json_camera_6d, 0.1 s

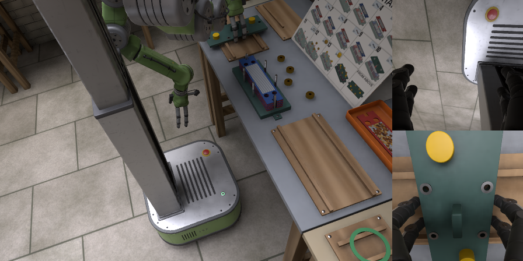R 160 -420 1278, 15 60 78, -29 -73 62, 105, tips 19 -62 146, 18 59 147, -18 58 146, -18 -59 146. L -86 -86 1454, -12 57 81, 30 80 -52, 126, tips 18 74 147, 18 -74 147, -18 -74 147, -18 74 147. Base. Camera 1601, -15 -60 -78
{"right": {"position": [0.160, -0.420, 1.278], "rotation": [-0.945, 0.322, -0.062, -0.289, -0.729, 0.620], "gripper": 0.105, "thumb": [0.019, -0.062, 0.146], "index": [0.018, 0.059, 0.147], "middle": [-0.018, 0.058, 0.146], "ring": [-0.018, -0.059, 0.146]}, "left": {"position": [-0.086, -0.086, 1.454], "rotation": [0.947, -0.178, 0.267, 0.297, 0.803, -0.516], "gripper": 0.126, "thumb": [0.018, 0.074, 0.147], "index": [0.018, -0.074, 0.147], "middle": [-0.018, -0.074, 0.147], "ring": [-0.018, 0.074, 0.147]}, "base": [0.000, 0.000, 0.000]}

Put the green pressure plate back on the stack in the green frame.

{"right": {"position": [0.160, -0.420, 1.277], "rotation": [-0.945, 0.322, -0.061, -0.289, -0.729, 0.620], "gripper": 0.053, "thumb": [0.019, -0.033, 0.146], "index": [0.018, 0.019, 0.143], "middle": [-0.018, 0.018, 0.143], "ring": [-0.018, -0.018, 0.142]}, "left": {"position": [-0.086, -0.086, 1.454], "rotation": [0.947, -0.178, 0.267, 0.297, 0.803, -0.516], "gripper": 0.126, "thumb": [0.018, 0.074, 0.147], "index": [0.018, -0.074, 0.147], "middle": [-0.018, -0.074, 0.147], "ring": [-0.018, 0.074, 0.147]}, "base": [0.000, 0.000, 0.000]}
